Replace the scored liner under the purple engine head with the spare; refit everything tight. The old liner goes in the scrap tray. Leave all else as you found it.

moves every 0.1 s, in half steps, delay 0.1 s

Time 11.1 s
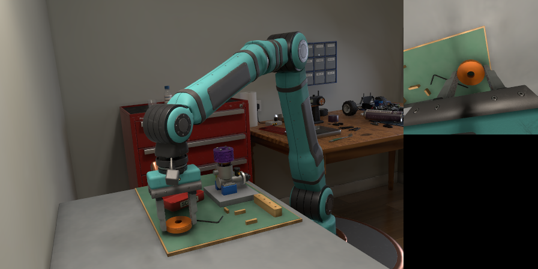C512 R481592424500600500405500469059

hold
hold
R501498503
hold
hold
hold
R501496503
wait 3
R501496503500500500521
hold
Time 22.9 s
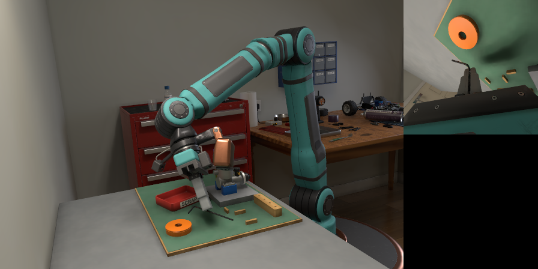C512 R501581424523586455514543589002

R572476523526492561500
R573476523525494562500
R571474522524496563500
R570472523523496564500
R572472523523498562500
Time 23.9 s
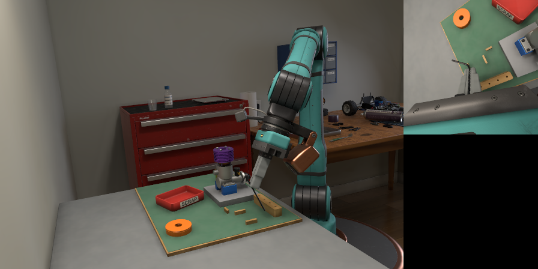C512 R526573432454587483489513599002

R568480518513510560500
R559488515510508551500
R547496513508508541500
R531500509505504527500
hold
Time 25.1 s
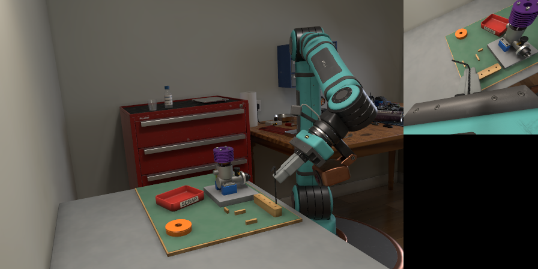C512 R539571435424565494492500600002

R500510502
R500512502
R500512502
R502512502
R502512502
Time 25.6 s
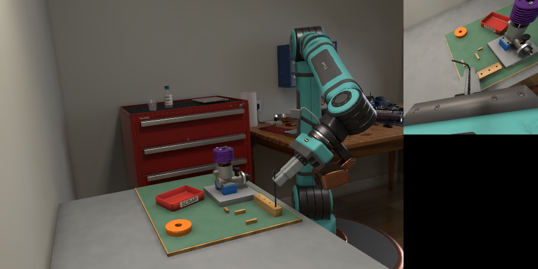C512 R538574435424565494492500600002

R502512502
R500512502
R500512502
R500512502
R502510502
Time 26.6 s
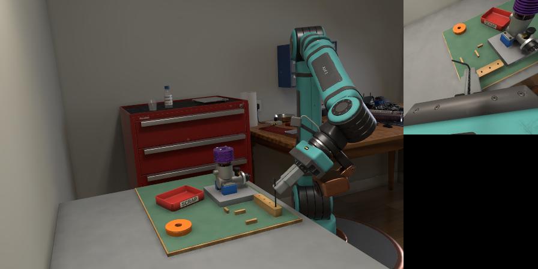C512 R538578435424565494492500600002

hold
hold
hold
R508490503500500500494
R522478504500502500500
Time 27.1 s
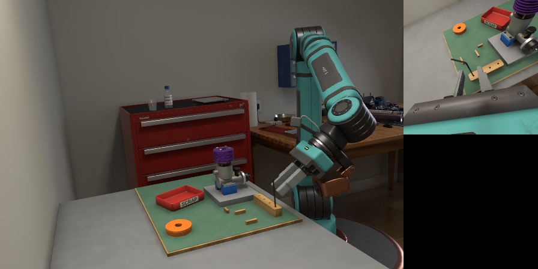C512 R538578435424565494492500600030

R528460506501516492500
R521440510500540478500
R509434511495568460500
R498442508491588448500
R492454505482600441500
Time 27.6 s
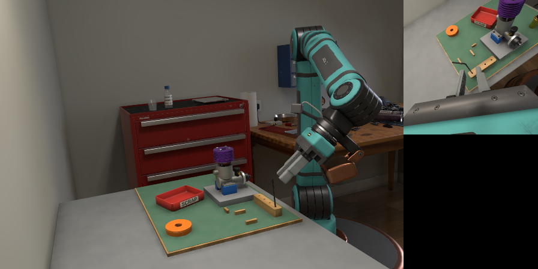C512 R541569436435575511519502598024

R490466502475606442500
R489470497467608444500
R489470492459608449500
R488468489455606456500
R485468484449606463500
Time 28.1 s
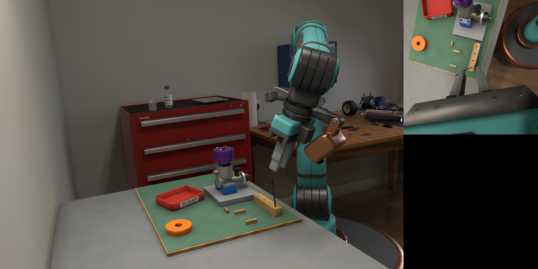C512 R539564435480596522577501563024

R484470485450594472500
R485474486458578481500
R489480491470554489500
R494488494481532494500
hold
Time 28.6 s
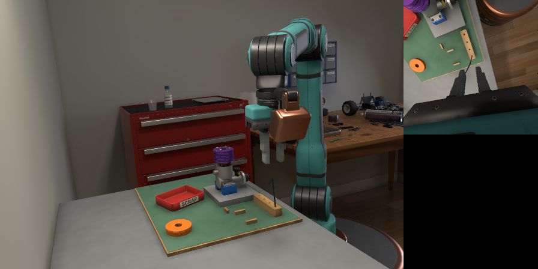C512 R537559432500600501598500519024

hold
R502496502
hold
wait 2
R501500504504518501500
R501506504506540499500
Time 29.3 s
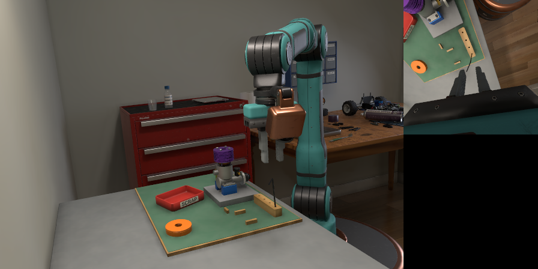C512 R536559432500600500599500517024

R501512506511572496500
R499522506513592493500
R500536506512590492500
R500550504509574493500
R501564504505546497500
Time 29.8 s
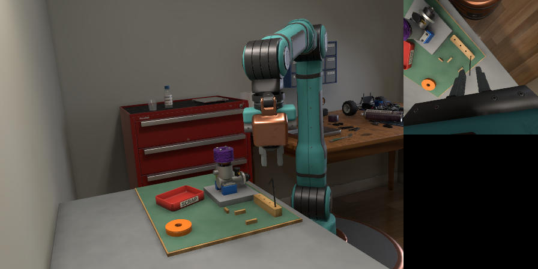C512 R536563433505600505596497471024

R501570504
R502570504
R501562502
R501544502
R501524502500500500476
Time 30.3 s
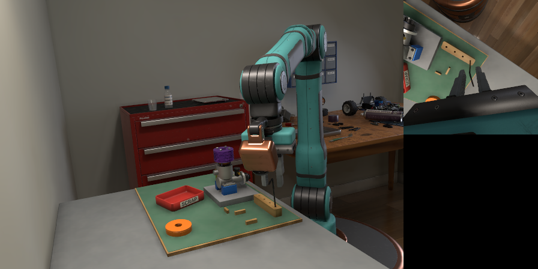C512 R536576433507600506590497457024

hold
hold
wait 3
R501476502
R496452502500506500500
R491434513498536501500
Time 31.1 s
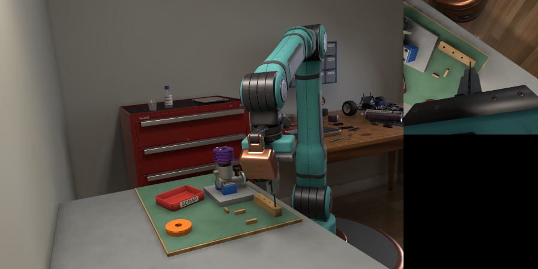C512 R536577433507600507590497457003

R483430528498574501500
R477434542497608504500
R472438552498630504500
R470442554498640504500
R468444556500644503500
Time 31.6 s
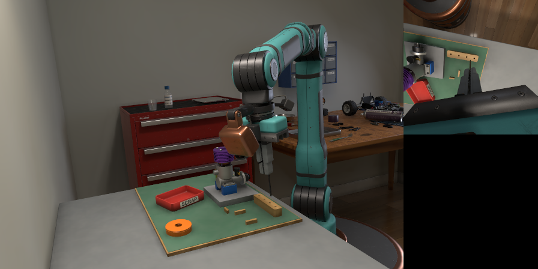C512 R532565438508600501555497416003

R467444557501646503500
R467444559503648503500
R467444561504648504500
R469444561504648504500
R467444561505648503500
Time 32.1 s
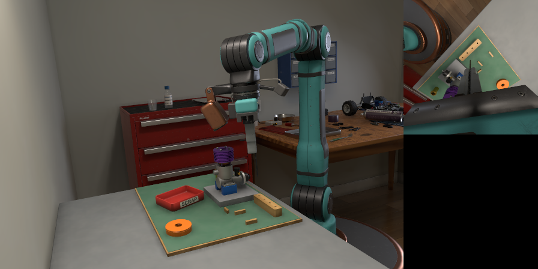C512 R526555449504600496464498407003

R468444561505648502500
R467446561506648501500
R469446560506648500500
R469450561504648500500
R471454560504642499500
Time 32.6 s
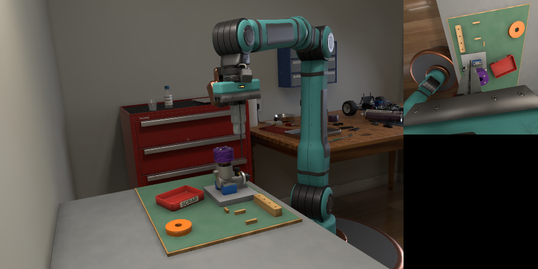C512 R520545460500600498403499476003

R474466551504622499500
R482476541502598498500
R489486527502562498500
R495492515500534500500
hold
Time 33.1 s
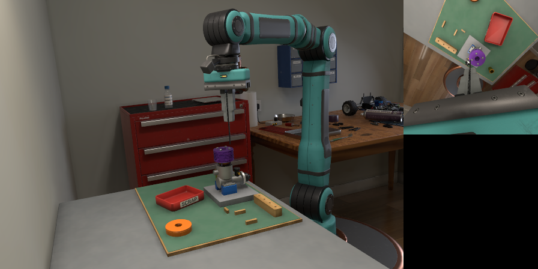C512 R516540468500600500410500544003

hold
hold
hold
R501506502
R501514502
R500520500
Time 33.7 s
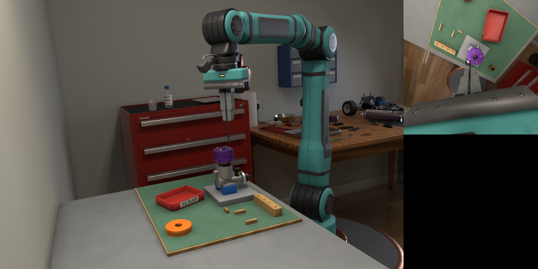C512 R515540468500600500412500547003

R500518500
R500512500500494500500
R498506501500488500500
R500502500500484500500
R502502499500482500500
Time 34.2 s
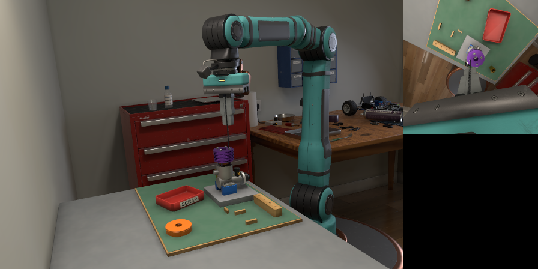C512 R515543468500600500410500544003

R504502498500480500500
R504502500500480500500
R505502502500480500500
R504502505500480500500
R502502506500480500500
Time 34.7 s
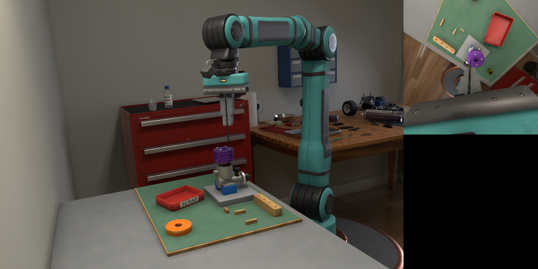C512 R515543468499600500405500533003

R498502507501480497500
R497502505502480499500
R497502503502480499500
R498502500500482500500
R500500500500480502500
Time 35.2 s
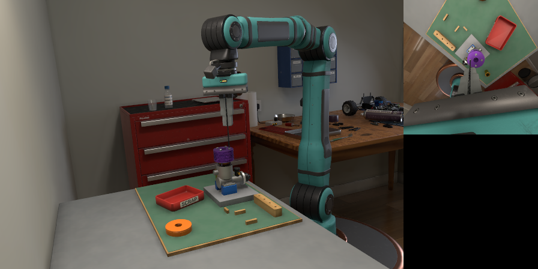C512 R515544468500600500402500520003

R500500500500462502500
R500500500500440502500
R498500500500420500500
R498500500498412500500
R498500500500406500500
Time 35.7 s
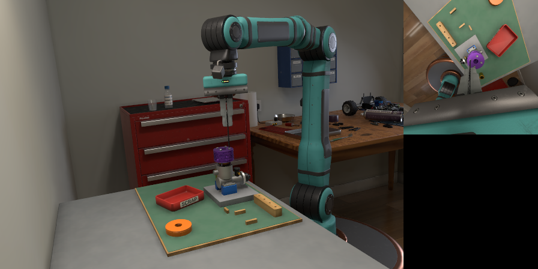C512 R514544468500600500401500489003

R498500500500404500500
R498500499500404500500
R498500499500404500500
R498500499500406500500
R500500497500410500500
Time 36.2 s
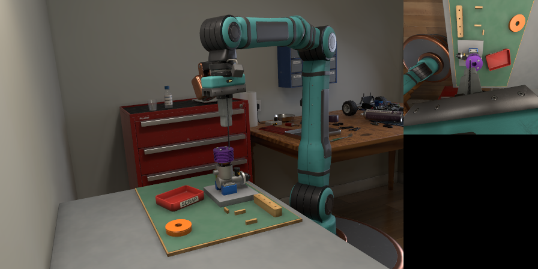C512 R514544468500600500425500434003

R499500499500432500500
hold
hold
hold
hold
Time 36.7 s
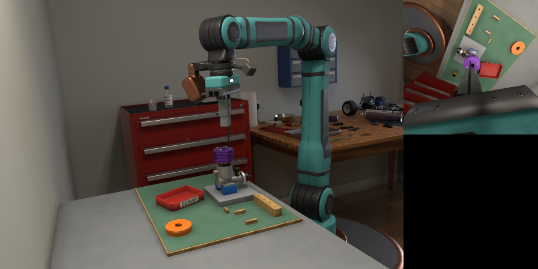C512 R513544468500600500452500412003

hold
R502500499498476501500
R502500499498450501500
R501500497498416501500
R500500496500390500500
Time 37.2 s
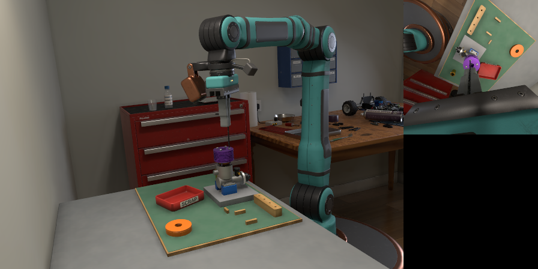C512 R513544467500600500465500406003

R503500495500374500500
R503500493500364500500
R504500494498362500500
R505500495498360500500
R506500496498360499500
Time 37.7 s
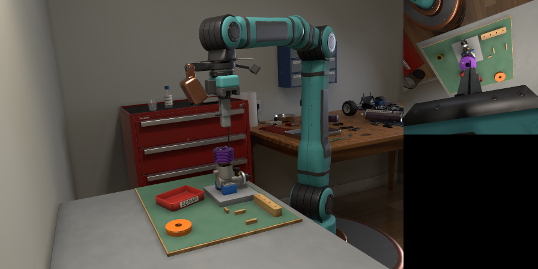C512 R513544466500600500544500410003

R507500497500360500500
R507500498500358500500
R507500499500358500500
R507500501500358500500
R509500501498360501500
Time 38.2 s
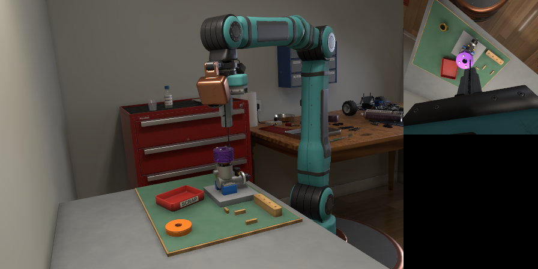C512 R514544465500600500598500480003

R508500503498360500500
R508500505500360500500
R507500504500360500500
R506500505500360500500
R505500506500360500500
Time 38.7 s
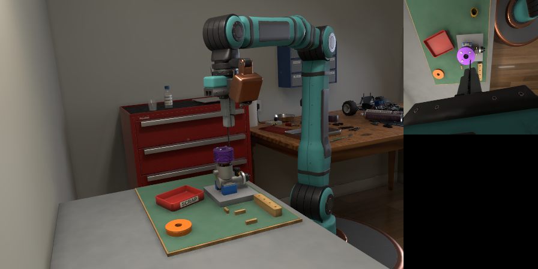C512 R515544466500600500576500565003

R504500507500358500500
R503500508500358500500
R501500508500358500500
R500500508500360500500
R498500506500368500500
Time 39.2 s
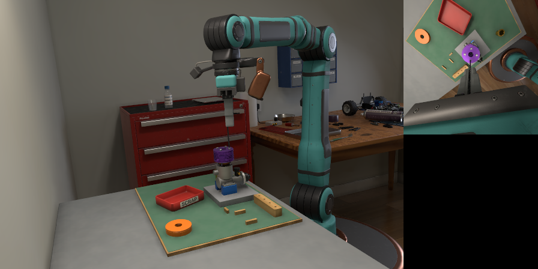C512 R516544467500600500496500600003

R499500504500412502500
R501500503499460502500
R502498501499494502500
R502496501
R502492501
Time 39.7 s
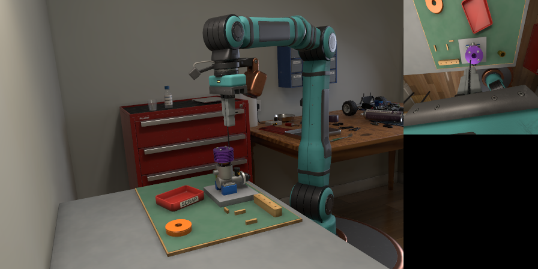C512 R516544468500600500454500589003

R502488501
R502488501
R502490501
hold
hold
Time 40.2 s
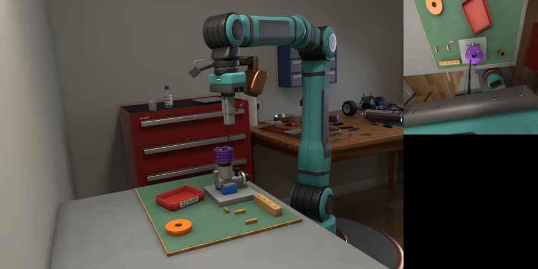C512 R516542467500600500455500589003

hold
R499496502500522500500
R498494504500548500500
R496492503500584500500
R496492505500612500500
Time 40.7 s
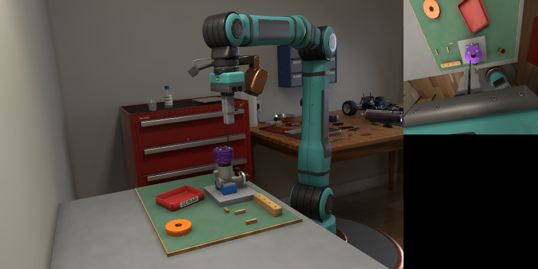C512 R515542468500600500472500596003

R494490505500630500500
R495490505500640500500
R494492506500644500500
R495494505500646500500
R494496507500648500500
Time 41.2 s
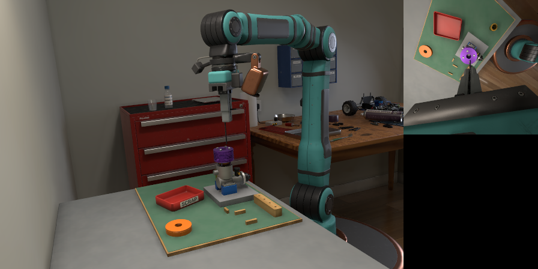C512 R514541468500600500556500583003

R495496506498648501500
R494498506499648501500
R494498506499648502500
R493498506500648500500
R492496507500648500500
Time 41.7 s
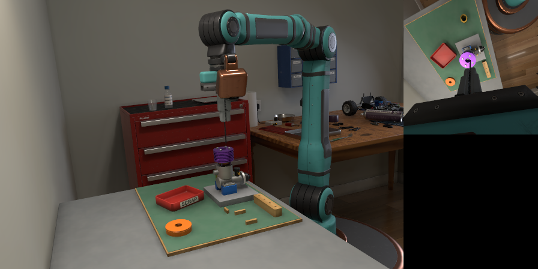C512 R513541469500600500600500501003

R494496506500648500500
R495496505500648500500
R495498504500648500500
R494498506498648501500
R494498505499648501500
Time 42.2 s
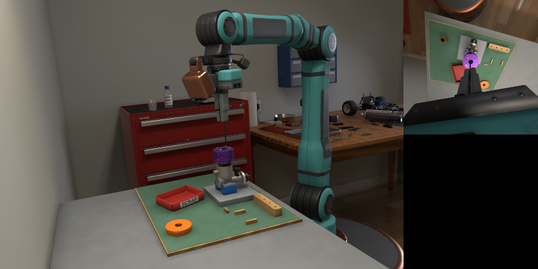C512 R511540470500600500558500419003

R494496505500648500500
R495496506500648500500
R495496505500648500500
R494498506500648500500
R495498505500648500500
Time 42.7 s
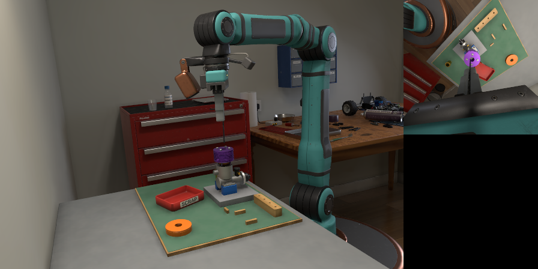C512 R510540470500600500467500406003

R494498506500648500500
R494498506502648499500
R494496505502648499500
R494496505500648500500
R493496505500646500500
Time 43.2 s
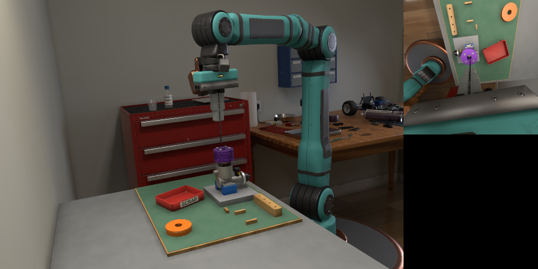C512 R508540471500600500404500473003

R494498507500642500500
R496498506500622500500
R496498504500598500500
R499498502500562500500
R501496502500534500500
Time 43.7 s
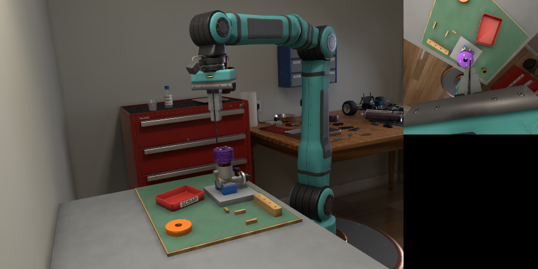C512 R507540472500600500412500547003

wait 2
R501498502
hold
R501500502
R501506502498502501500
R501514502
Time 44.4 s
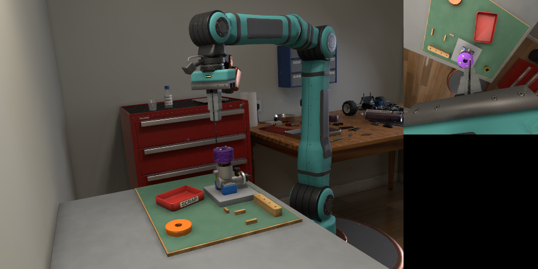C512 R507540472500600500415500552003

R502518503
R501518502500500500500
R500512500500494500500
R498506501500488500500
R500502500500484500500
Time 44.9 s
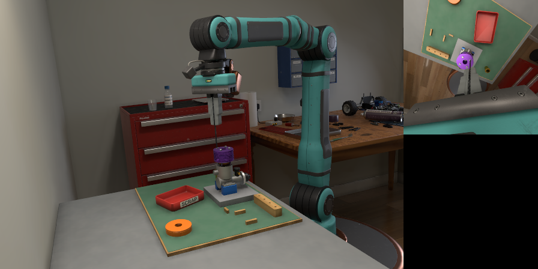C512 R507543472500600500414500552003

R502502499500482500500
R504502500500480500500
R504502500500480500500
R504502503500480500500
R503502505499480498500
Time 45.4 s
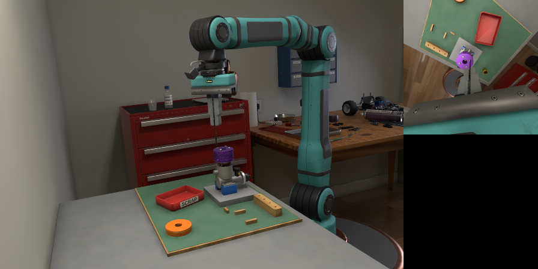C512 R507543472500600500409500541003

R501502506499480498500
R500502506500478500500
R498502505500478500500
R497502503502480499500
R498504501502482499500
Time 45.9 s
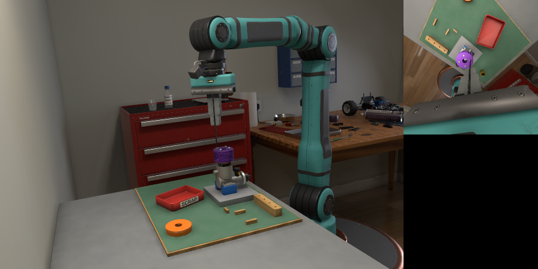C512 R507543472500600499404500528003

R500504500502480499500
R500504500501462502500
R500506502500440502500
R498506500500422500500
R498504500500412500500
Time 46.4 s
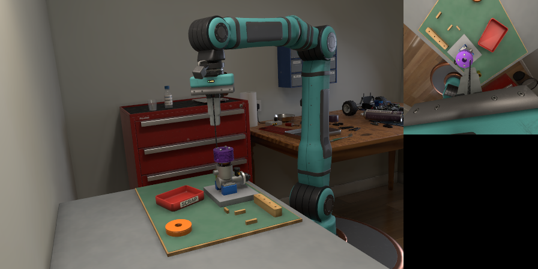C512 R506543472500600500400500506003

R498504500500408500500
R498504500500406500500
R498506500500404500500
R498506499500404500500
R498504499500404500500
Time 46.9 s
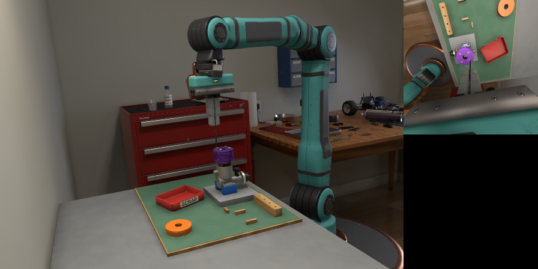C512 R506543472500600500414500449003

R501504498500410500500
R501506498500432500500
hold
hold
hold
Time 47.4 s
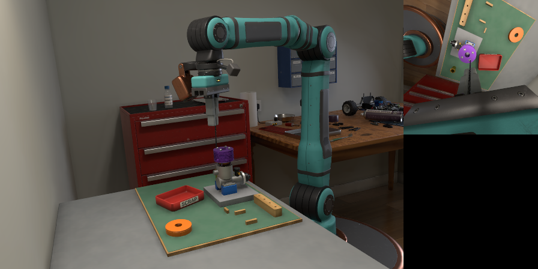C512 R505543471499600499446499416003

hold
hold
R504500502
R504496502501506497500
R504492502501534497500
R505486504501570497500
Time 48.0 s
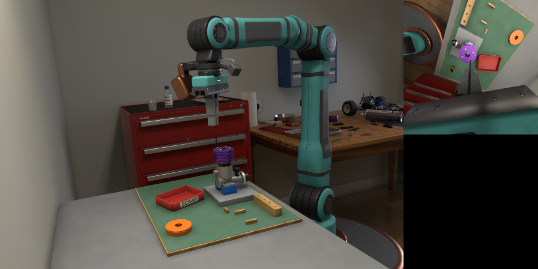C512 R505543471500600500446499416003

R506480506500606500500
R508478506500630500500
R509482505500644500500
R508488503500650500500
R508494501500652500500
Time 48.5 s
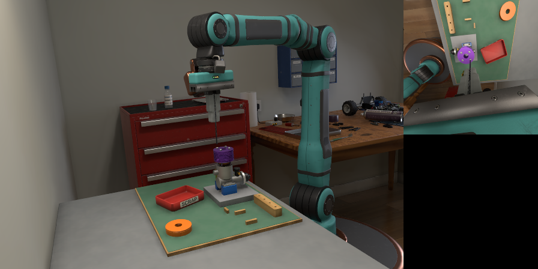C512 R506540472500600500404500472003

R508496501500652500500
R508498502500622498500
R504498501500578498500
hold
R503498501500514500500
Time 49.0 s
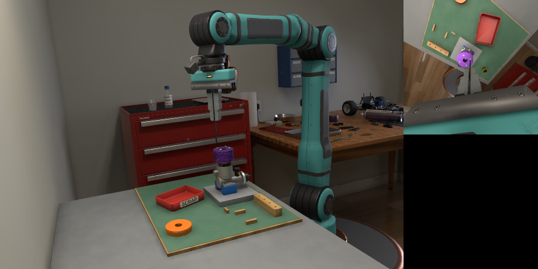C512 R507540472500600500413500549003

hold
hold
hold
R501506502
R501514502
